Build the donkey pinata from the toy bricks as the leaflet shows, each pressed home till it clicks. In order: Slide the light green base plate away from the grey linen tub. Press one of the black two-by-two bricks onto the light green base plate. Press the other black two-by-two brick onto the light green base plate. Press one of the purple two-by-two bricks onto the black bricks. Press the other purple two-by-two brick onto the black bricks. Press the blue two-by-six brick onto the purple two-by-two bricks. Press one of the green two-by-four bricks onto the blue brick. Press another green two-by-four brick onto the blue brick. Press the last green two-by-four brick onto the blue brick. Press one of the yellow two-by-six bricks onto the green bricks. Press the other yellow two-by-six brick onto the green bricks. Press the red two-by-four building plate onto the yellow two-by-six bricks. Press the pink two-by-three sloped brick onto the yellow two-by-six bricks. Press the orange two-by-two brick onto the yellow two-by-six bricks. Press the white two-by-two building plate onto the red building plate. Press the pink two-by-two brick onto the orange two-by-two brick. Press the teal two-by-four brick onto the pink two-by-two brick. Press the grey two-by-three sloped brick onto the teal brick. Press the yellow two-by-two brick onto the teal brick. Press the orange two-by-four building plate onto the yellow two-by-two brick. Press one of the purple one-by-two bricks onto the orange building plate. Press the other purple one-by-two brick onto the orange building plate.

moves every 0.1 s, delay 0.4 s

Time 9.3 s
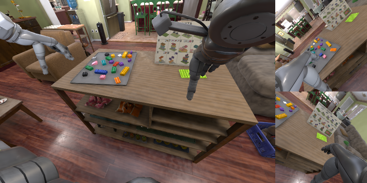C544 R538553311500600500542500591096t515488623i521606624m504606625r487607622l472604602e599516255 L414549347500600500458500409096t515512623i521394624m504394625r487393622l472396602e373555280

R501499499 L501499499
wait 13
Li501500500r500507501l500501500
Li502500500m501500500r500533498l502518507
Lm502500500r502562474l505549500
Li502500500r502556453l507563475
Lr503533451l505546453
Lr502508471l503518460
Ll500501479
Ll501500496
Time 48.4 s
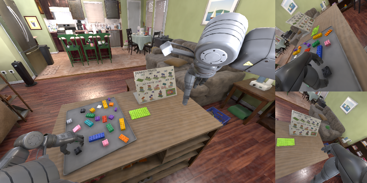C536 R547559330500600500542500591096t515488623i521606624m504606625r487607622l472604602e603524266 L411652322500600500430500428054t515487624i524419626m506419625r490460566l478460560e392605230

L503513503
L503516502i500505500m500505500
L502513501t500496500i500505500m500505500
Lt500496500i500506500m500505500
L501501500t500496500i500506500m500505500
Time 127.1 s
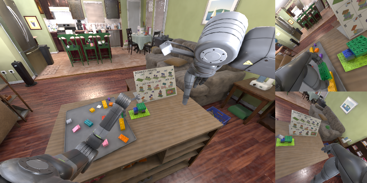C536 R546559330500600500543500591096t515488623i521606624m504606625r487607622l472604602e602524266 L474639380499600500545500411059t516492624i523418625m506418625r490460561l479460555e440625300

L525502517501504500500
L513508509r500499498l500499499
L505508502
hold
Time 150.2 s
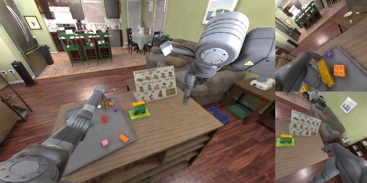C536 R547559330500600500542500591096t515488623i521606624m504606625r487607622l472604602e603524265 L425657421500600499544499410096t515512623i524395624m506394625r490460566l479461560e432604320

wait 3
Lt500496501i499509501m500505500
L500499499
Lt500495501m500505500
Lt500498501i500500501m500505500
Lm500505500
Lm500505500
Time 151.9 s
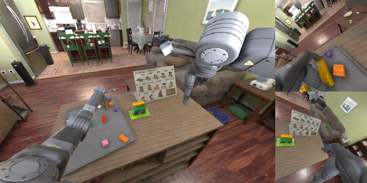C536 R547559330500600500542500591096t515488623i521606624m504606625r487607622l472604602e603524265 L425656421500600499544499410091t515507624i524401626m506401625r490460564l479461558e432604320

L529482488500521500500
L530485489500521500500t501482503i499510502r500499497l500500498
L531489488500521500500
L531490488500520500500l500499498
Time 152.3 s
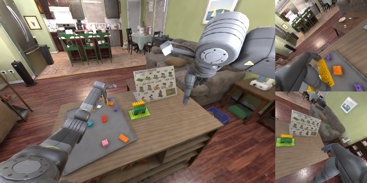C536 R547559330500600500542500591096t515488623i521606624m504606625r487607622l472604602e603524265 L431644419500600500532500405091t515507624i524401625m506401625r490460560l479461555e428604318

L531491487500521499500
L531491488500521499500r500499499
L531491488500521500500
L532491488500520500500
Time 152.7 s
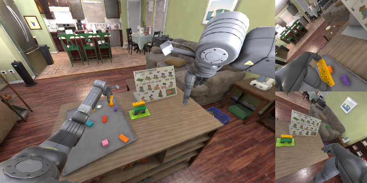C536 R547559330500600500542500591096t515488623i521606624m504606625r487607622l472604602e603524265 L443639415499600500505500400091t515507624i524402626m506402625r490459558l479461552e425606316

L532491487499520500500r499499499l500499499
L532491488499521499500
L532491488500521499500
L531492488500521500500
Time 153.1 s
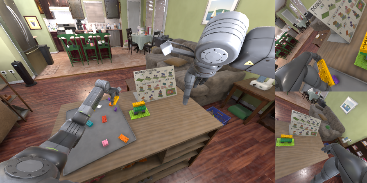C536 R547559330500600500542500591096t515488623i521606624m504606625r487607622l472604602e603524265 L455636411499600500477500403091t515507624i524402626m506402625r490458557l478459551e425607315

L532491487500521500500
L532491488500520500500
L532492487500520499500
L531491488500520499500
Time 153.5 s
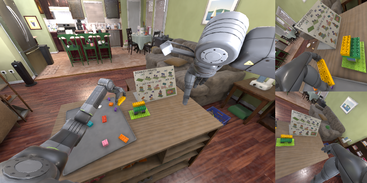C536 R547559330500600500543500591096t515488623i521606624m504606625r487607622l472604602e603524265 L467633406500600500450500413091t515507624i524402626m506402625r490458556l478458551e427606316

L531491488500521500500
L532491488500521500500
L532493487500521500500
L532494487500520500500
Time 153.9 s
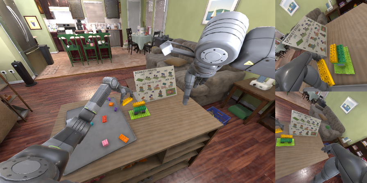C536 R546559330500600500543500591096t515488623i521606624m504606625r487607622l472604602e603524265 L479631402500600500428500430091t515507624i524402626m506402625r490458556l478458551e431605319

L534496487500518500500
L533499487500516500500
L526506489500510499500
L516510493500504499500
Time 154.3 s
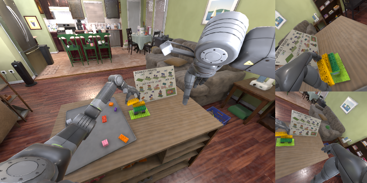C536 R546559330500600500543500591096t515488623i521606624m504606625r487607622l472604602e603524265 L492628398500600500412500453091t515507624i524402626m506402625r490458556l478458551e436603322

L507509496
L503504498500500500500
hold
hold
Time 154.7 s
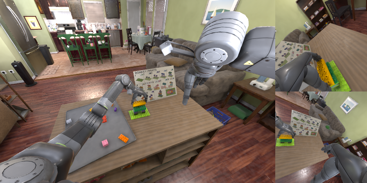C536 R546559330500600500543500591096t515488623i521606624m504606625r487607622l472604602e602524265 L503629394500600500405500470091t515507624i524402626m506402625r490458556l478458551e443601324

hold
L501499500500500501500
L501501501t500482503r500499500
L501505500500501501500
L501509499
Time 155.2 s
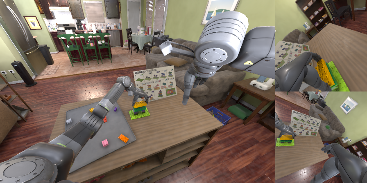C536 R546559330500600500542500591096t515488623i521606624m504606625r487607622l472604602e602523265 L504631394500600500405500470091t515507624i524402626m506402625r490458556l478458551e445602324

L500510499
L500509500
L500506501
L500503500
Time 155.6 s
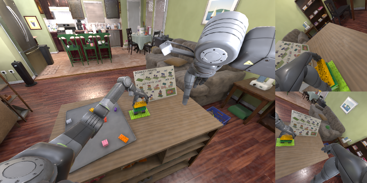C536 R546559330500600500542500591096t515488623i521606624m504606625r487607622l472604602e602524265 L504633394499600500404499471091t515508624i524402626m506402625r490457556l478458551e445602324

L500501499
L500501499
L500501499
L501501499
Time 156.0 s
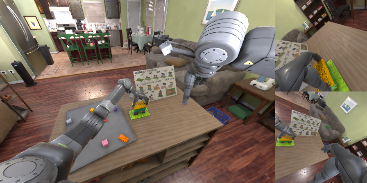C536 R546559330500600500543500591096t515488623i521606624m504606625r487607622l472604602e602524265 L504637395499600500404499471091t515508624i524402626m506402625r490457556l478458551e446603324

hold
hold
hold
L500503498t500469503i499516502m500515500r500500501l500500501
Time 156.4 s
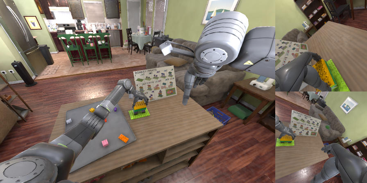C536 R546559330500600500542500591096t515488623i521606624m504606625r487607622l472604602e602524265 L504638395499600500404499471091t515508624i524402626m506402625r490457556l478458551e446603324

L500506498t501452499i499525501m500523498
L500509499t502449498i499526501m500524498
L500512499m499524498r500500499
L500513499t502448498
L500514499t503446497i498524501
L500515499499500502500
